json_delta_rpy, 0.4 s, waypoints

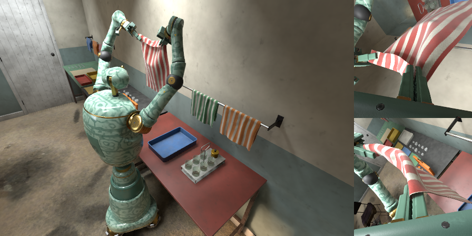R 367 -83 858, 22 79 -57, 69 -54 -49, 2. L 369 139 858, 21 -79 -57, 69 54 -49, 2. Base. Camera -437 -964 1084, 62 56 -55, 68 -73 2

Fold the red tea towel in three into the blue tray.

{"right": {"position": {"x": -0.2, "y": -0.7, "z": 0.0}, "rotation": {"roll": 0.1, "pitch": 0.0, "yaw": 0.1}, "grip": 0.00}, "left": {"position": {"x": -0.1, "y": -0.7, "z": 0.0}, "rotation": {"roll": 0.1, "pitch": 0.0, "yaw": 0.0}, "grip": 0.00}, "base": {"forward": -10.9, "left": -83.7, "turn_left": 8.0}}
